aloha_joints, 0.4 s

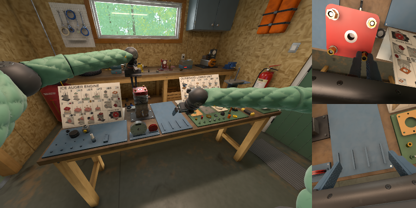R joints 114 73 -114 136 -119 70 -111, 648 -337 126, 57 0 -82, -1 -100 0, 106. L joints 105 14 -94 72 -77 94 56, 895 -64 247, 0 0 -100, 3 100 0, 12. Torso joints 524. Base. Camera 150 -28 518, 83 -22 -50, -26 -97 0
[1.827, 0.249, -1.633, 1.252, -1.339, 1.645, 0.970, 0.11, 1.995, 1.281, -1.992, 2.381, -2.078, 1.217, -1.931, 0.96, 0.524, 0.000, 0.000, 0.000]

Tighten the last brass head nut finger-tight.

[1.790, 0.251, -1.573, 1.253, -1.384, 1.680, 0.062, 0.05, 1.995, 1.280, -1.992, 2.381, -2.078, 1.217, -1.931, 0.96, 0.524, 0.000, 0.000, 0.000]
